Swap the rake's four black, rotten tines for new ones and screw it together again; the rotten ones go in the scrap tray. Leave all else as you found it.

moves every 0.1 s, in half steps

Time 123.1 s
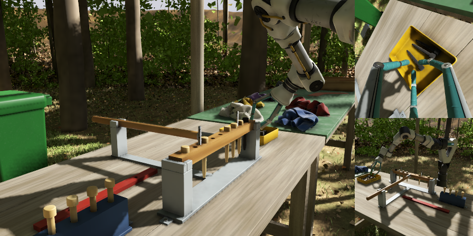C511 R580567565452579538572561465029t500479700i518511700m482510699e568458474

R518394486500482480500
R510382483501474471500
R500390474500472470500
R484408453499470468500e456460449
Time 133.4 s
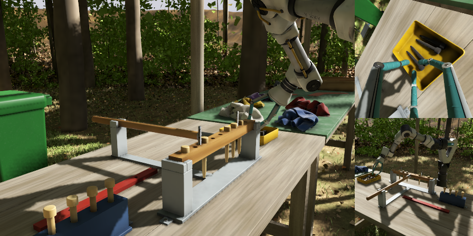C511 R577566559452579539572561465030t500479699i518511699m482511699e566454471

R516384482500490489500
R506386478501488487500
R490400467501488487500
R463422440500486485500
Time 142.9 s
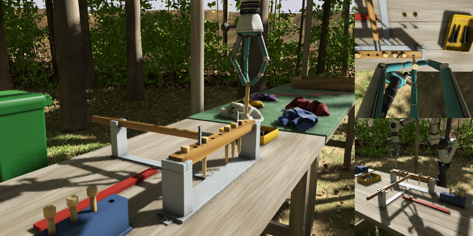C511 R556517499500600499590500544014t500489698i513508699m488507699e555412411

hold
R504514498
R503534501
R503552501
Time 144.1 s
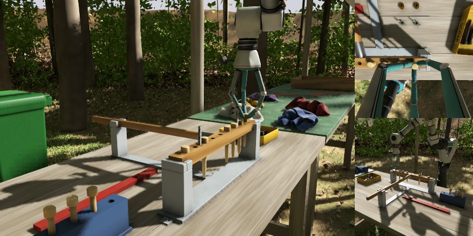C511 R555544498500600500590500544014t500489699i513508699m488508699e553417422

hold
hold
hold
R502498499
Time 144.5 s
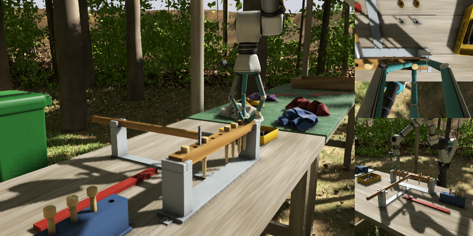C511 R555546498500600500590500544014t500489699i513508699m489508699e553417423

hold
Rt500508497i484493494m515494494
Rt500503499i495498498m505498498
Rt500499500i501500500m499500500
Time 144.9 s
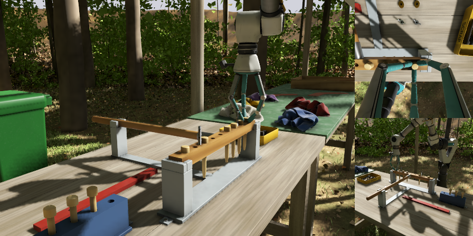C511 R554546498500600500590500544016t500488699i514508699m488508699e553417423

Rt500499500i501500500m499501500
Rt500498500i501501500m499501500
Rt500498500i502501500m499501500
Rt500493500i505503500m496503500
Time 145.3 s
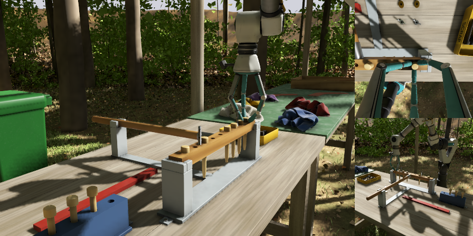C511 R555546498500600500590500544021t500486699i516509699m486509699e553417423

Rt500493500m496502500
Ri502501500
R504492498
R504470498i499499500m499500500e490504493
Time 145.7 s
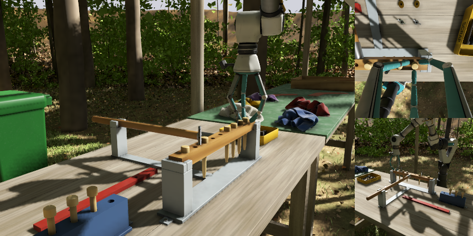C511 R555545498500600500590500544030t500479699i519511699m482511699e553417423

R504444498
R500422496
R495414489
R478424470
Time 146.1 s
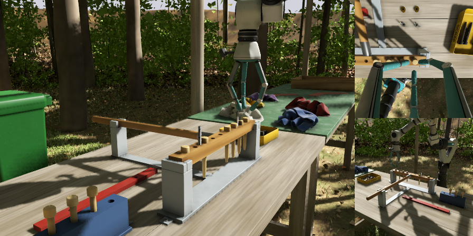C511 R554535498500600501590500544030t500479699i519511699m482511699e553415417

R456444445
R431466417
R412482394
R402492381
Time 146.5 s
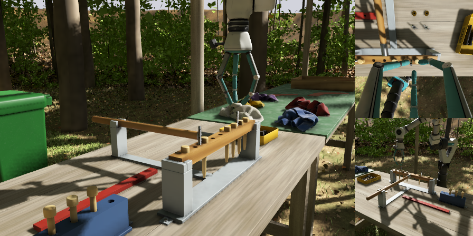C511 R543529485500600501590500544030t500479699i519511699m482511699e551414404

R397496375
R396498373
R396500373
R396500373
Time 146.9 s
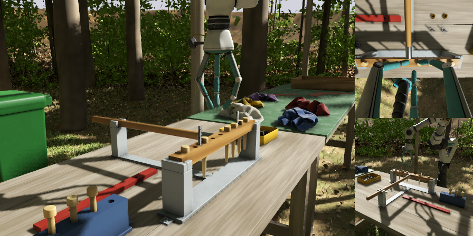C511 R526529466500600501590499544030t500479699i519511699m482511699e548416385

R397500375
R395498375
R395500374
R397504375
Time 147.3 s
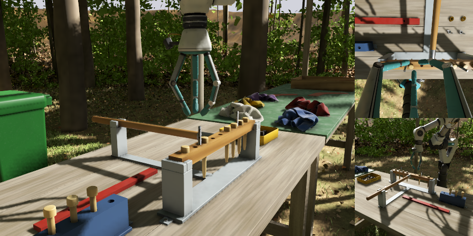C511 R510529447500600501590499544030t500479699i519511699m482511699e547421369

R397510375
R397516375
R397520375
R397524375
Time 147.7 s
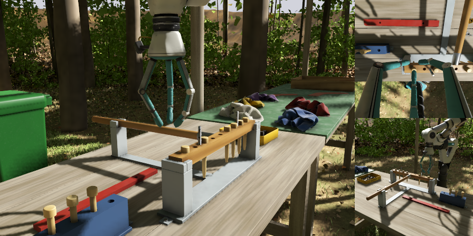C511 R493532428500600501590499544030t500479699i519511699m482511699e546428357

R397526375
R398528376
R398530376
R398532376
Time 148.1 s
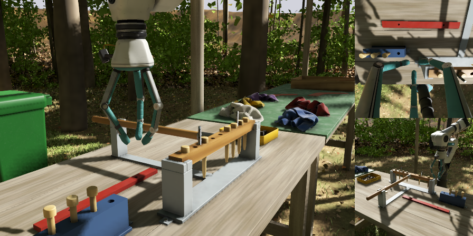C511 R477537409500600501590499544030t500479699i519511699m482511699e544437349

R401534378
R410538389
R426546406
R450556437
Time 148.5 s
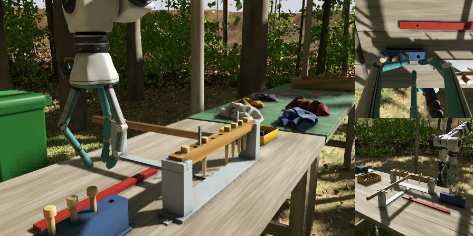C511 R463543392501600501590499544030t500479699i519511699m482511699e540446345

R473564464
R488560483
R499548494
R501530497
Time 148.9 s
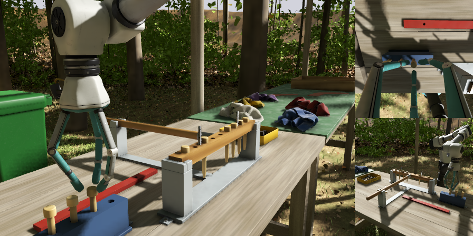C511 R460553389500600501590500544030t500479699i519511699m482511699e538452345

R504516498
hold
hold
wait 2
R502498499t500504500i496498500m504497500
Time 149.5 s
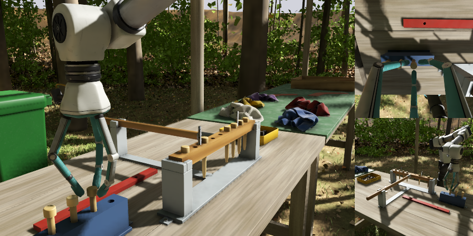C511 R460554389500600500590500544030t500479699i519511699m482511699e537453344

R502500499
hold
Rt500504500i497498500m504498500
Ri497498500m504498500
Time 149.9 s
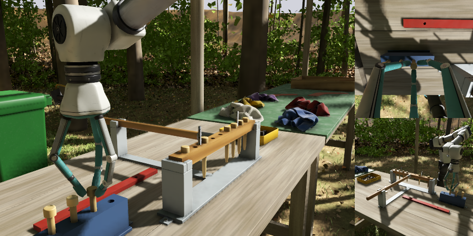C511 R460555389500600500590500544020t500484699i515508699m486508699e537453344

R502494499t500504500i497498500m504498500
R504476498t500501499
R502450499t500507497i490495496m509494496
R504410498t500512496i483491493m516490493
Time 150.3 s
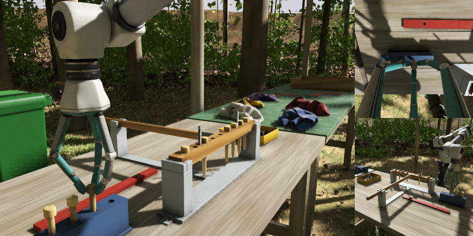C511 R460552389500600500590500544017t500486699i513508699m488507700e538452344

R504376500t500514495i481490492m519489491
R512354508m518490492
R523350518i482490493e525434522
R544368542t500512496
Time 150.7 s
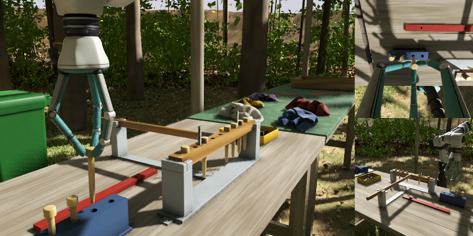C511 R461533390500600501590500544014t500487698i513507699m488507699e542443345

R567394564
R589418588
R604436603
R613444610
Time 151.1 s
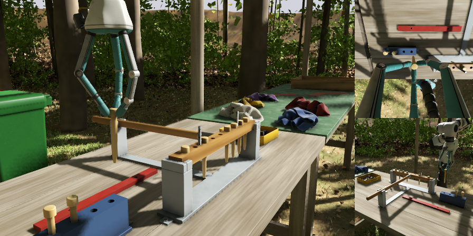C511 R470519400499600500590500544014t500487698i513507699m488507699e548433348

R618450614
R621454617
R619458618e524442551
R621462617
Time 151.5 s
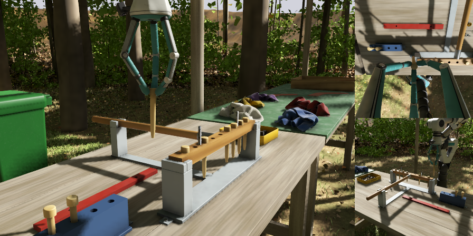C511 R490511420499600500590501544014t500487698i513507699m488507699e553424353

R621466617
R622474619
R623484621
R623496621
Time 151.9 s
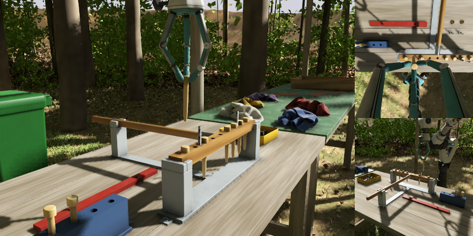C511 R508507439499600500590501544014t500487698i513507699m488507699e557415362

R622508619
R613522608
R596534591
R567544563
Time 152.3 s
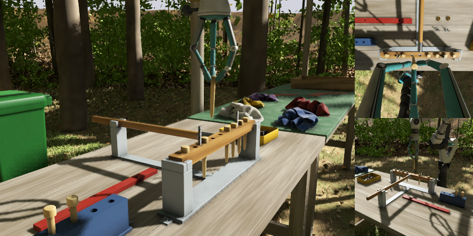C511 R526509457499600500590501544014t500487698i513507699m488507699e559409374

R540548537
R520538515
hold
hold
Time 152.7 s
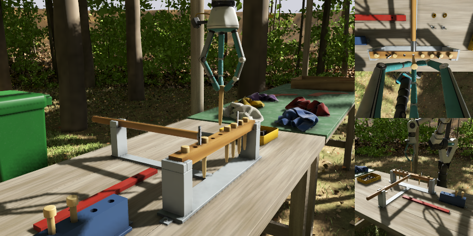C511 R530516462500600500590500544014t500487698i513507699m488507699e558409379

R504502498
hold
hold
hold
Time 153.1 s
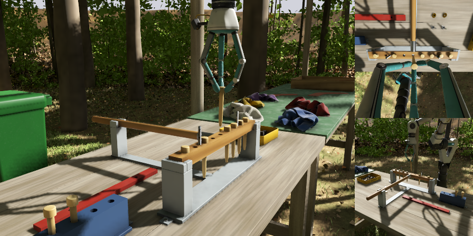C511 R530517462500600500590500544014t500487698i513507699m488507699e558409379

Rt500511497i481490492m519491492
R504500498
R505514498
R508532494
